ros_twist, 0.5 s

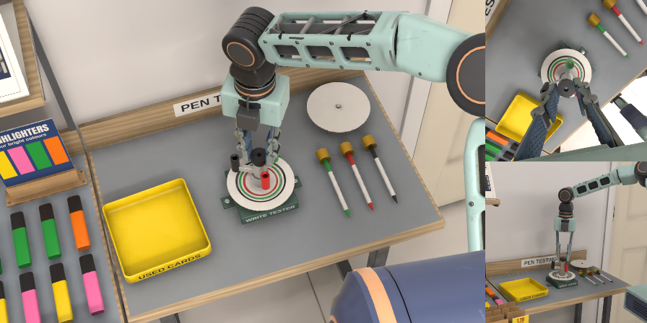R 543 170 136, 0 0 -100, -51 -86 0, 29. Base. Camera -150 302 1159, 55 -8 -83, -23 -97 -6

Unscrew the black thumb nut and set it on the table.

twist: {linear: {x: 0.000, y: -0.001, z: 0.001}, angular: {x: -0.01, y: 0.00, z: 1.97}}
gripper: {position: 0.018}
cmd_vel: {linear: {x: 0.000, y: 0.000}, angular: {z: 0.000}}
